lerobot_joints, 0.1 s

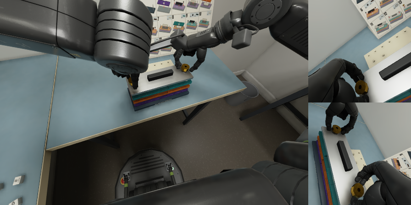R joints 120 68 -88 118 104 -66 0, 459 -211 125, 0 -1 -100, 61 79 -1, 34, tips 14 22 124, 24 72 126, 7 71 125, -10 40 60, -22 41 53. L joints 137 14 -99 119 -95 90 -65, 425 -4 122, 0 0 -100, -98 -20 0, 34, tips 15 -22 125, 24 -71 125, 6 -71 125, -10 -40 61, -21 -39 55. Torso joints 144. Base. Camera 178 -18 400, 47 -13 -87, -20 -98 4
{"right_j1.pos": 119.7, "right_j2.pos": 67.9, "right_j3.pos": -87.6, "right_j4.pos": 118.1, "right_j5.pos": 104.3, "right_j6.pos": -66.1, "right_j7.pos": -0.4, "right_grip.pos": 36, "right_thumb_x.pos": 14.5, "right_thumb_y.pos": 22.3, "right_thumb_z.pos": 123.7, "right_index_x.pos": 24.5, "right_index_y.pos": 71.6, "right_index_z.pos": 125.6, "right_middle_x.pos": 6.7, "right_middle_y.pos": 71.3, "right_middle_z.pos": 125.2, "right_ring_x.pos": -9.7, "right_ring_y.pos": 40.3, "right_ring_z.pos": 60.0, "right_little_x.pos": -22.0, "right_little_y.pos": 41.1, "right_little_z.pos": 53.4, "left_j1.pos": 136.5, "left_j2.pos": 14.4, "left_j3.pos": -98.7, "left_j4.pos": 119.2, "left_j5.pos": -95.2, "left_j6.pos": 89.8, "left_j7.pos": -65.2, "left_grip.pos": 36, "left_thumb_x.pos": 14.5, "left_thumb_y.pos": -21.9, "left_thumb_z.pos": 124.5, "left_index_x.pos": 23.9, "left_index_y.pos": -70.7, "left_index_z.pos": 125.3, "left_middle_x.pos": 6.5, "left_middle_y.pos": -71.3, "left_middle_z.pos": 125.3, "left_ring_x.pos": -10.0, "left_ring_y.pos": -40.5, "left_ring_z.pos": 61.4, "left_little_x.pos": -21.2, "left_little_y.pos": -39.3, "left_little_z.pos": 55.4, "t1.pos": 144.0, "forward.pos": 0.0, "left.pos": 0.0, "turn_left.pos": 0.0}

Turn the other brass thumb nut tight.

{"right_j1.pos": 114.3, "right_j2.pos": 62.8, "right_j3.pos": -83.6, "right_j4.pos": 106.2, "right_j5.pos": 121.8, "right_j6.pos": -74.8, "right_j7.pos": -37.6, "right_grip.pos": 36, "right_thumb_x.pos": 15.2, "right_thumb_y.pos": 22.5, "right_thumb_z.pos": 124.7, "right_index_x.pos": 23.5, "right_index_y.pos": 71.6, "right_index_z.pos": 125.6, "right_middle_x.pos": 6.7, "right_middle_y.pos": 71.6, "right_middle_z.pos": 125.2, "right_ring_x.pos": -9.7, "right_ring_y.pos": 41.4, "right_ring_z.pos": 63.8, "right_little_x.pos": -21.4, "right_little_y.pos": 39.2, "right_little_z.pos": 56.9, "left_j1.pos": 137.8, "left_j2.pos": 5.7, "left_j3.pos": -100.8, "left_j4.pos": 109.3, "left_j5.pos": -83.8, "left_j6.pos": 100.8, "left_j7.pos": -43.1, "left_grip.pos": 35, "left_thumb_x.pos": 14.8, "left_thumb_y.pos": -22.1, "left_thumb_z.pos": 124.5, "left_index_x.pos": 23.9, "left_index_y.pos": -70.9, "left_index_z.pos": 125.3, "left_middle_x.pos": 6.5, "left_middle_y.pos": -71.4, "left_middle_z.pos": 125.3, "left_ring_x.pos": -10.0, "left_ring_y.pos": -40.4, "left_ring_z.pos": 63.3, "left_little_x.pos": -20.7, "left_little_y.pos": -39.5, "left_little_z.pos": 57.2, "t1.pos": 143.9, "forward.pos": -0.1, "left.pos": -0.1, "turn_left.pos": 0.0}
